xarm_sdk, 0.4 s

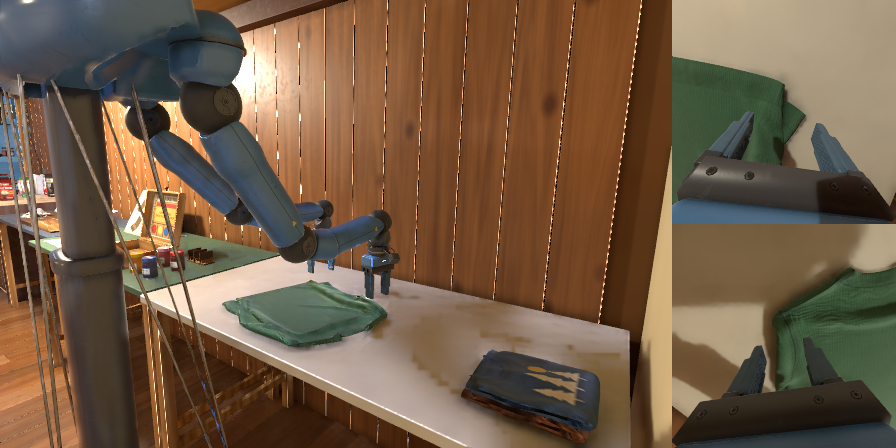R 600 -176 68, 0 0 -100, -100 8 0, 53. L 629 140 69, -5 1 -100, 100 -8 -5, 81. Base. Camera -226 -932 482, 64 74 -17, 76 -65 0
right.set_servo_cartesian([600.5, -176.2, 68.4, -180.0, 0.0, -94.8])
right.set_gripper_position(479)
left.set_servo_cartesian([628.8, 139.6, 69.0, -177.0, -0.2, 85.2])
left.set_gripper_position(731)
base.move(0.0, 0.0, 0.0)

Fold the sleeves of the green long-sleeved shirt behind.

right.set_servo_cartesian([600.2, -176.1, 43.2, -180.0, 0.0, -95.3])
left.set_servo_cartesian([628.0, 139.7, 43.4, -177.1, -0.2, 85.2])
base.move(0.0, -0.1, 0.0)
